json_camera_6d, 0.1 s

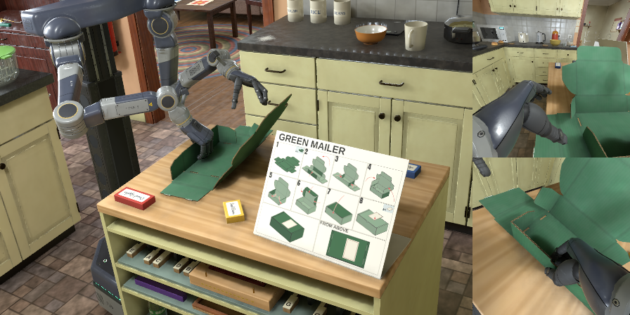R -118 -20 1935, -6 74 67, 97 21 -14, 0, tips 16 41 123, 21 55 125, 3 51 124, -12 48 120, -27 53 109. L 42 -193 2024, 4 96 -27, -93 14 35, 93, tips 15 7 125, 21 -101 126, 4 -101 126, -13 -101 122, -27 -98 106. Base. Camera 885, -9 -88 -46
{"right": {"position": [-0.118, -0.020, 1.935], "rotation": [0.240, -0.641, 0.729, 0.969, 0.207, -0.136], "gripper": 0.000, "thumb": [0.016, 0.041, 0.123], "index": [0.021, 0.055, 0.125], "middle": [0.003, 0.051, 0.124], "ring": [-0.012, 0.048, 0.120], "little": [-0.027, 0.053, 0.109]}, "left": {"position": [0.042, -0.193, 2.024], "rotation": [-0.372, -0.237, -0.898, -0.928, 0.136, 0.348], "gripper": 0.093, "thumb": [0.015, 0.007, 0.125], "index": [0.021, -0.101, 0.126], "middle": [0.004, -0.101, 0.126], "ring": [-0.013, -0.101, 0.122], "little": [-0.027, -0.098, 0.106]}, "base": [0.000, 0.000, 0.000]}

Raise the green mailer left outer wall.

{"right": {"position": [-0.119, -0.015, 1.939], "rotation": [0.238, -0.640, 0.730, 0.968, 0.214, -0.127], "gripper": 0.000, "thumb": [0.015, 0.079, 0.100], "index": [0.019, 0.029, 0.111], "middle": [0.005, 0.042, 0.118], "ring": [-0.012, 0.047, 0.120], "little": [-0.027, 0.053, 0.109]}, "left": {"position": [0.068, -0.207, 2.062], "rotation": [-0.339, -0.381, -0.860, -0.932, 0.265, 0.249], "gripper": 0.093, "thumb": [0.015, 0.007, 0.125], "index": [0.021, -0.101, 0.126], "middle": [0.004, -0.102, 0.126], "ring": [-0.013, -0.101, 0.122], "little": [-0.028, -0.100, 0.104]}, "base": [0.000, 0.000, 0.000]}
